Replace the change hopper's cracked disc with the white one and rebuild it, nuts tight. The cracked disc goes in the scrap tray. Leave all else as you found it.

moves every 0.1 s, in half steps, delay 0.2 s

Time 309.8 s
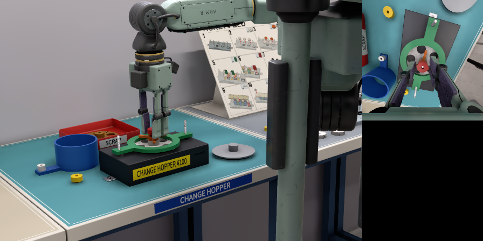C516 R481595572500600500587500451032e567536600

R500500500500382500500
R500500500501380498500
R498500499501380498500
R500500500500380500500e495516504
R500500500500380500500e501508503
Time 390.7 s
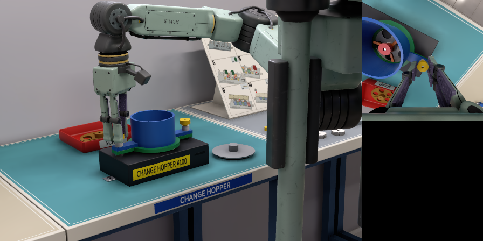C516 R462593559500600500451500413024e541547600

R500500500500526500500
R500500500500574500500
R500500500500608500500
R500500500500620500500
R500500500500620500500
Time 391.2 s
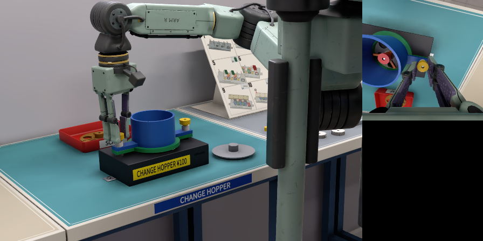C516 R462593559500600500417500445023e543543600

R500500500500620500500e504480493
R500500500500618500500e502492497
R500500500500620500500e501494498
R500500500500618500500e500498500
R500500500500620500500e500500500
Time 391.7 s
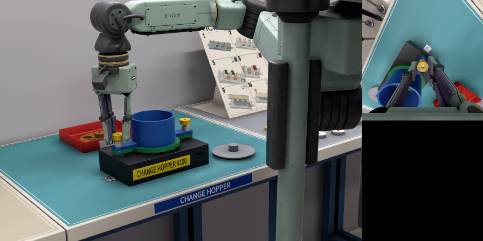C516 R462593558500600500414500552023e544537598

R500500500500622500500e499506502
R500500500500618500500e502500501
R500500500500620500500e503500502
R502500501499620502500e504492498
R502500501499620502500e502502501
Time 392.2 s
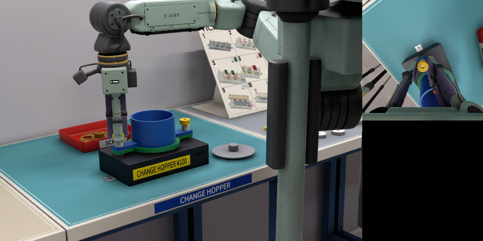C516 R462593558500600500509500600023e543537598

R502500501500620500500e502500501
R502500501500620500500e499506502
R502500501500618500500e502502501
R502500501499620502500e501508503
R503500499499622502500
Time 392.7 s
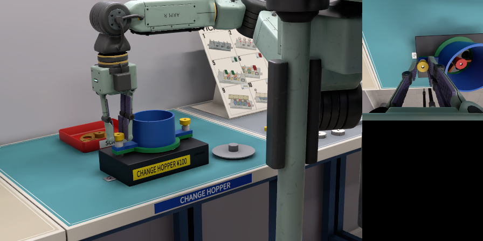C516 R462593559500600500593500536023e543537598

R501500498499620502500e504490498
R501500498500622500500e503496499
R501500498499592502500
R501500498499544502500
R501500498500512500500
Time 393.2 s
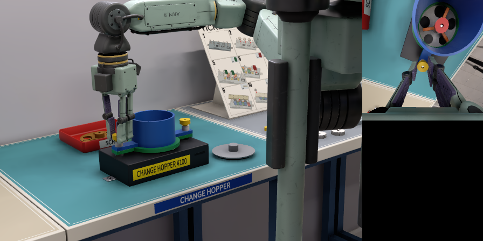C516 R462593559500600500577500436023e544535597

hold
hold
R501500498500498500510
R501500498500498500508
hold
hold
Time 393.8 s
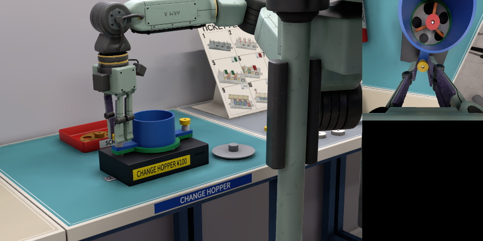C516 R462593559500600500573500432026e544535597

R499500502500474500500
R500500500500430500500e494530510
R500500500500398500500
R500500500500386500500
R500500500500388500500
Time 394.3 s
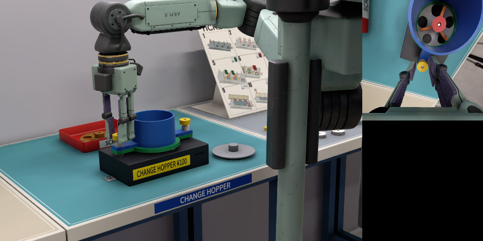C516 R462593558500600500592500462032e543540599

R500500500500386500500e491536508
R500500500500386500500
R498500499500388500500e495512501
R498500499502386501500e498500499
R500500500502386501500
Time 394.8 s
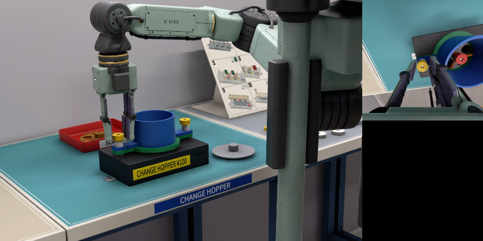C516 R462593559500600499579500561032e541547601

R502500501500386500500e503494499
R502502501500384500500
R500500500500386500500e497506501
R498500499500388500500e499492497
R500500500500386500500
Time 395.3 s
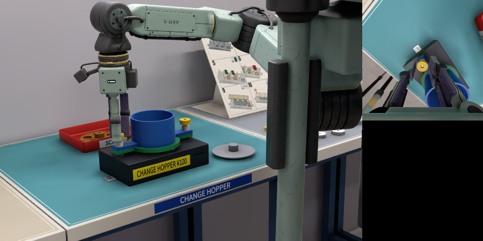C516 R463593559499600500484500599032e541548601

R502500501500388500500e500500500
R500500500500388500500e501492498
R500500500500388500500
R500500500500388500500e500500500
R500500500500388500500
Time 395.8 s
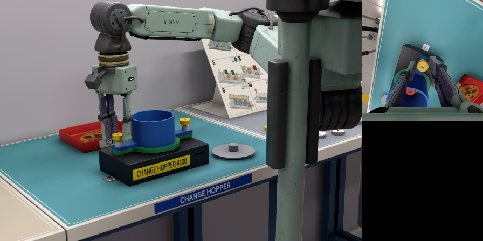C516 R462593559500600500406500533032e541548601

R500500500502386501500e497506501
R500502500500388500500e499492497
R500500500500386500500
R500498500500386500500e501494498
R500500500500386500500e501492498
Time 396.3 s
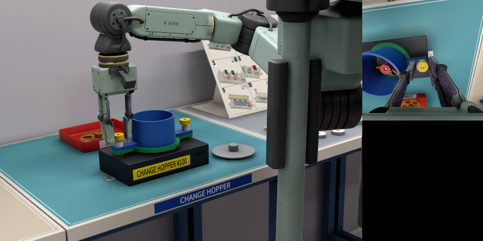C516 R462593559500600500425500434032e541548601

R500500500502386501500
R500500500500412500468
R500500500500456500500
hold
R500500500
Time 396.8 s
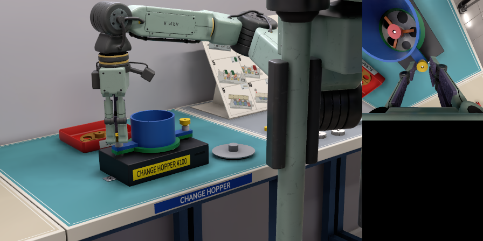C516 R462593559500600500507500400030e541550601

hold
hold
hold
hold
hold
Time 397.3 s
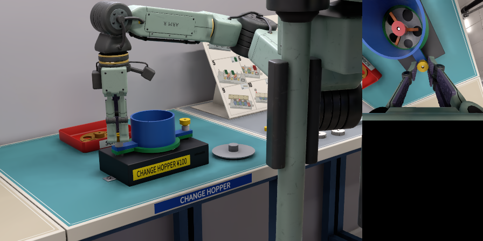C516 R462593559500600500509500400024e541550601

hold
R500500500500548500500
R500500500500594500500
R500500500500610500500
R500500500500612500500
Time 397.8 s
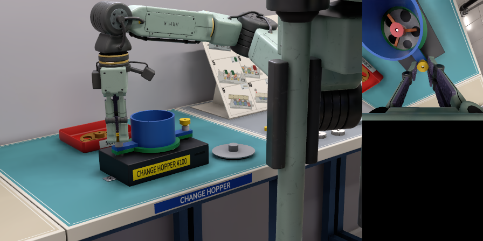C516 R462593559500600500484500401023e541547601

R500500500500616500500
R500500500500614500500e510454487
R500500500500612500500
R500500500500614500500e499494497
R500500500500614500500
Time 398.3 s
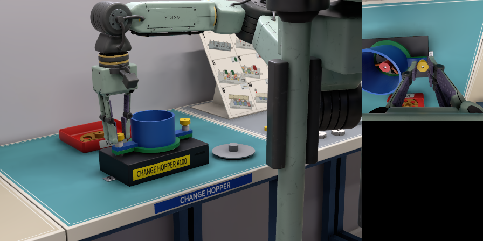C516 R462593559500600500406500465023e544536598

R500500500500614500500e499504502
R500500500500616500500e502500501
R500500500500612500500e500510504
R500500500500612500500
R500500500499614502500e502502501
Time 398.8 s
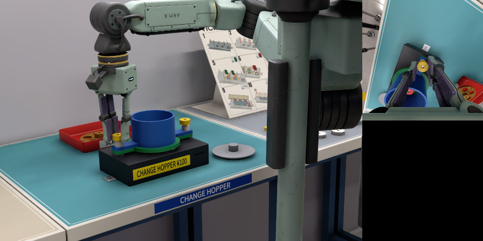C516 R462593558500600500424500565023e543538598

R502500501499614502500e502506501
R502500501500612500500e503498499
R502500501500612500500e500500500
R502500501500612500500
R502500501500616500500e497504501
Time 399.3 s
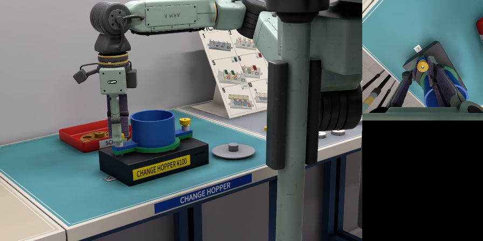C516 R462593559500600500520500598023e544537598

R502500501500616500500
R502500501500616500500e500510504
R502500501500614500500
R500500500500616500500e501506503
R501500498500616500500e502502501
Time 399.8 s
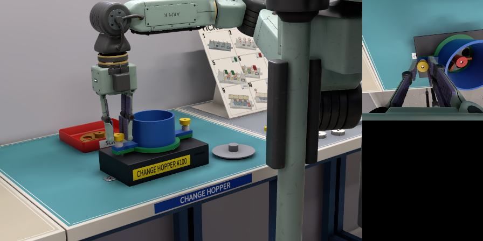C516 R462594559500600500595500530023e544537598

R502500497497616501500
R502500501500610500500e508470491
R501500498500570500500
hold
R500500500498506499500
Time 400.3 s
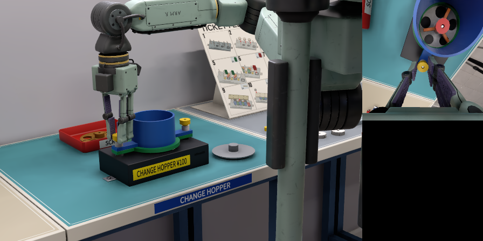C516 R462594559500600500577501436024e544533597

hold
hold
R501500498500502500511
hold
R500500500
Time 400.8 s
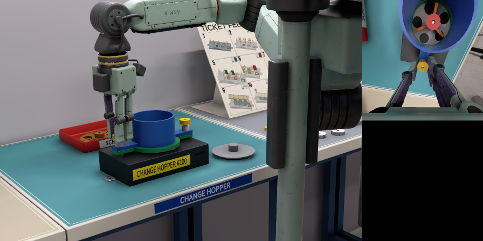C516 R462594559500600500574500433024e545533597

hold
R500498500
R500486500
R502468501500500500509
R511446504
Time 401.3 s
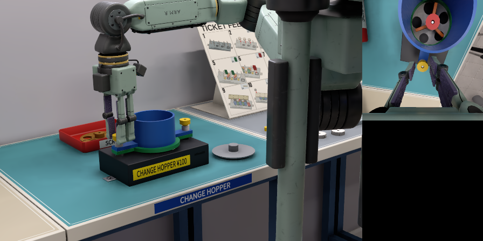C516 R462593559500600500573500432035e545532596

R525432512
R556434527
R586450543e593494507
R605476551e611512511
R613496553e621522507
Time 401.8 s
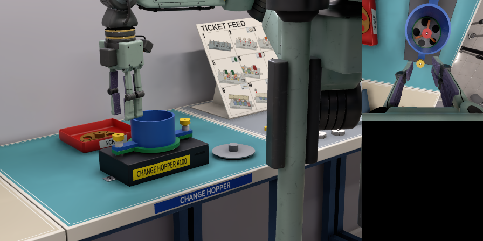C516 R471578563499600500573501432044e558527596

R613510553e622530501
R611520552e619540494
R611530552e617548489
R609538551e615554481
R601550549e612532461
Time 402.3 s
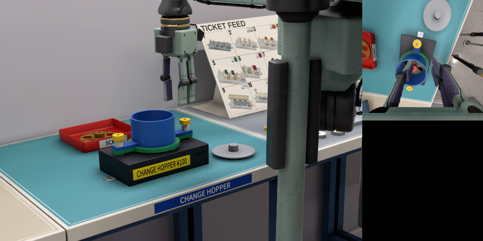C516 R501579577499600500573501432044e592537595

R594564545e604524451
R574578536
R554586526
R529572514
R511550504
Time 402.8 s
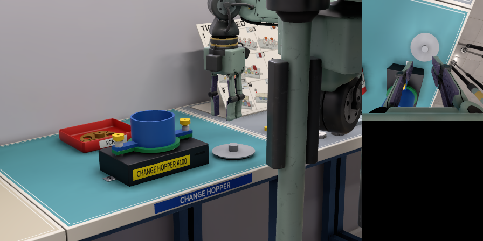C516 R525595588499600500573501432044e616548586

R503526499
hold
hold
hold
R498512503
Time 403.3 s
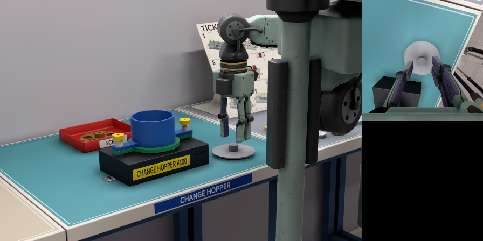C516 R528605590500600500574500432044e618551585

R497526505
R498532503498500499500
R500530500500500500460
R500518500500500500460
R500506500500500500460
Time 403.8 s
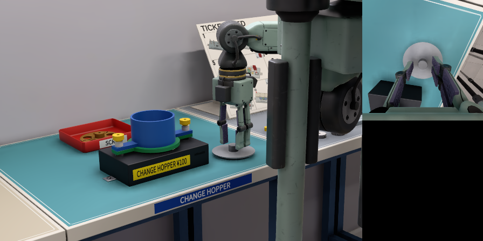C516 R527611590500600500574500432043e618554586

R500500500500500500461
hold
hold
hold
hold
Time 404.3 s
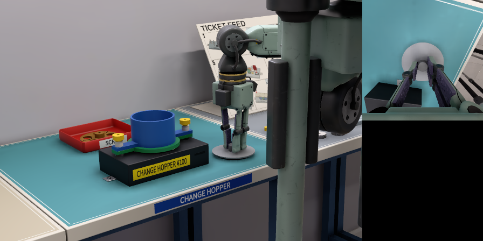C516 R527612590500600500573500432022e618554586

hold
hold
R500498500
R500490500
R500478500
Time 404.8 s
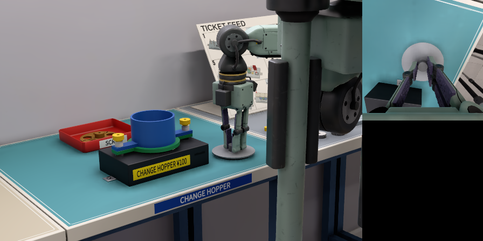C516 R527612590500600500574500432021e618554586

R498460499500498500500e498486499
R495438497e493478500
R484416496500498500500e481462505
R473400491500496500500
R453398482
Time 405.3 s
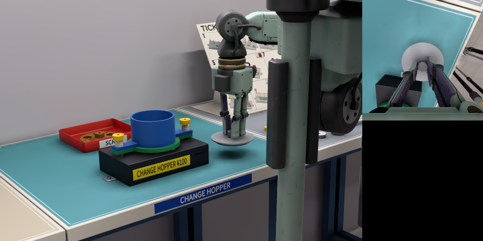C516 R526598590500600500574500433021e616548586

R434408474500496500500
R413428466500496500500
R400450461500496500500e395450527
R392472459500496500500e387460525
R389488457499496502500e385468519
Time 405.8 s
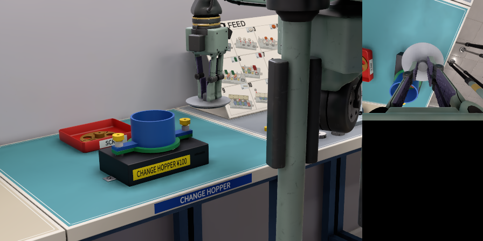C516 R507576582500600500577500436021e595532592

R395500458499496502500e392482516
R410510464e399514523
R438524476501498503500e430530522
R469530489e467524513
R489522496499498502500e490512506
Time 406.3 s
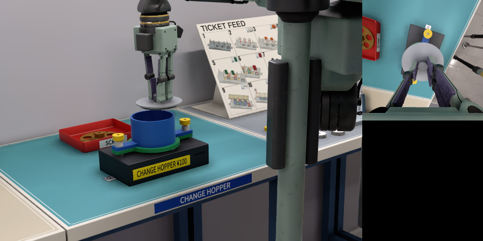C516 R482577572501600500579499438021e567530597

Re499504502
hold
hold
R502504501
R502510501
R502514501
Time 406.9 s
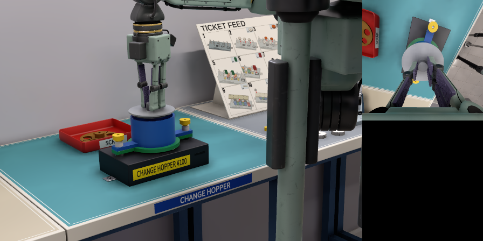C516 R480580572500600499579500439021e566532598

R500512500
R500506500
R500502500
hold
hold
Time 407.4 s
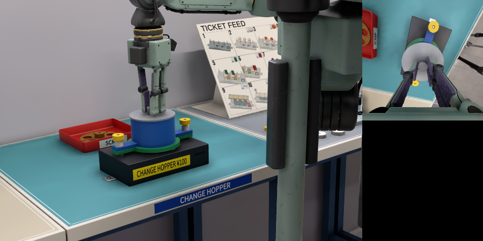C516 R481582572500600499579500439021e566533598

R500500500500500500522
hold
hold
hold
hold
hold
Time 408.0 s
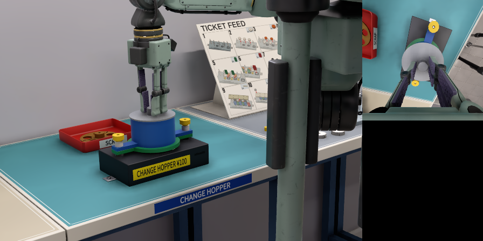C516 R481582572500600500579500439037e566533598

R500498500
R500484500
R502468497500500500536
R512452484
R524444466
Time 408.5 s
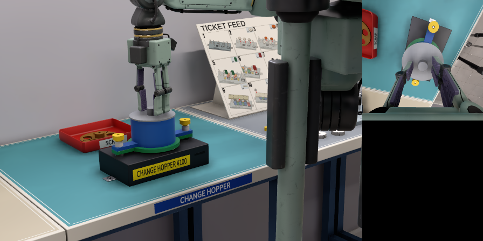C516 R481580572500600499579500439044e567531598

R542438443e519468483
R553440427e524468482
R553446424e523470481
R547460435e517476482
R534484453e513486489
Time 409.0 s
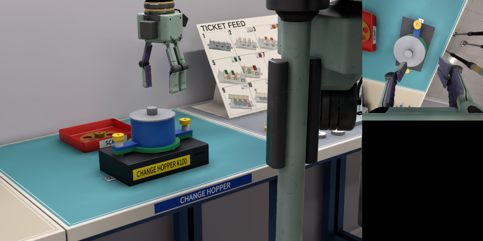C516 R490565558499600500579501439080e572523593

R519504474e506496497
R509508489e502502501
Re499504502
R500500500500500500500
hold
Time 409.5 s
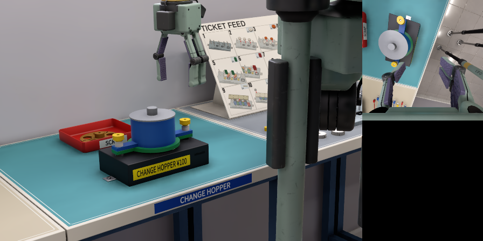C516 R497562550500600500579500439079e574521592

hold
hold
hold
hold
hold
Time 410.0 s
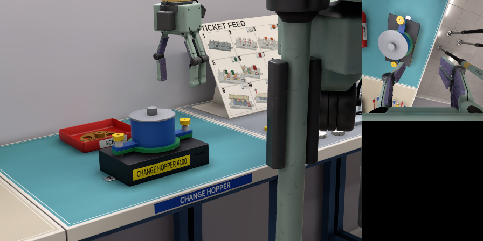C516 R497562550500600500579500439079e574521592

hold
hold
hold
hold
hold
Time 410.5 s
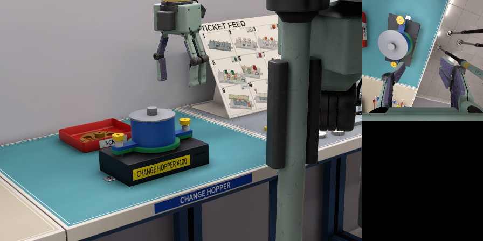C516 R497562550500600500579500439079e574521592

done
